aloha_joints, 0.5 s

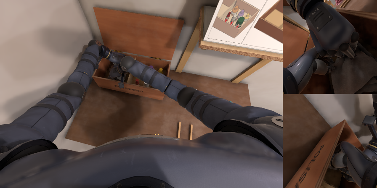R joints 36 2 -56 76 32 -63 -23, 511 92 46, 13 -16 -98, 31 94 -11, 0, tips 14 36 126, 24 51 126, 7 52 127, -10 43 56, -22 42 51. L joints 45 4 -22 40 63 -82 -106, 598 66 45, 13 -16 -98, 31 95 -11, 0, tips 14 -36 125, 25 -50 126, 7 -51 126, -10 -43 56, -22 -42 51. Torso joints 803. Base. Head -6 66. Camera 110 -6 691, 41 -4 -91, -10 -100 0
[0.792, 0.070, -0.379, 0.693, 1.099, -1.433, -1.858, 0.00, 0.014, -0.036, 0.125, 0.025, -0.050, 0.126, 0.007, -0.051, 0.126, -0.010, -0.043, 0.056, -0.022, -0.042, 0.051, 0.624, 0.041, -0.986, 1.322, 0.564, -1.098, -0.399, 0.00, 0.014, 0.036, 0.126, 0.024, 0.051, 0.126, 0.007, 0.052, 0.127, -0.010, 0.043, 0.056, -0.022, 0.042, 0.051, 0.803, 0.000, 0.000, 0.000, -0.100, 1.149]

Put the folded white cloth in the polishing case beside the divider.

[0.813, 0.045, -0.355, 0.594, 1.136, -1.426, -1.932, 0.00, 0.016, -0.050, 0.121, 0.022, -0.044, 0.123, 0.006, -0.044, 0.123, -0.010, -0.043, 0.056, -0.021, -0.041, 0.051, 0.628, 0.040, -0.999, 1.311, 0.545, -1.137, -0.382, 0.00, 0.016, 0.054, 0.120, 0.022, 0.045, 0.123, 0.006, 0.043, 0.122, -0.010, 0.043, 0.056, -0.021, 0.041, 0.051, 0.803, 0.000, 0.000, 0.000, -0.100, 1.149]
